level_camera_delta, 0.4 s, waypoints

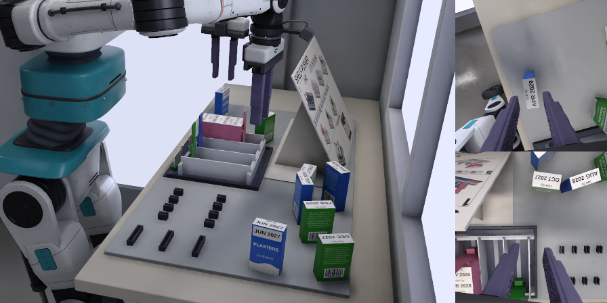R 93 442 1149, 0 100 0, -37 0 -93, 38. L 10 478 1569, 0 100 0, 93 0 -36, 38. Base. Camera 632, 2 42 91, 100 -5 0

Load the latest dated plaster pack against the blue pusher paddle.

R560500420499576500500 L501500501499501500500 B500500500
